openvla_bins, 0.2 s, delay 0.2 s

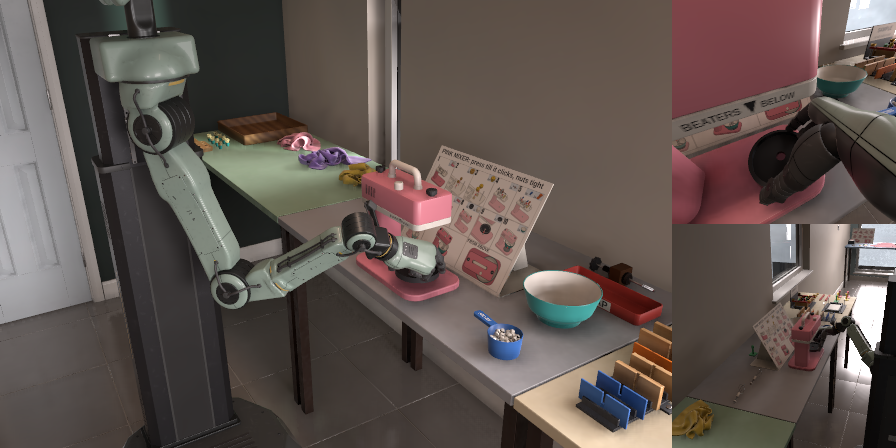R 204 109 1515, 13 45 88, 98 5 -17, 73, tips 19 -7 149, 20 117 150, 8 54 76, -14 51 67. Base. Camera 1549, -3 -92 -39

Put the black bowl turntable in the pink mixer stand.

128 127 132 128 128 128 128 128 128 128 128 128 128 128 128 128 128 128 128 128 128 128
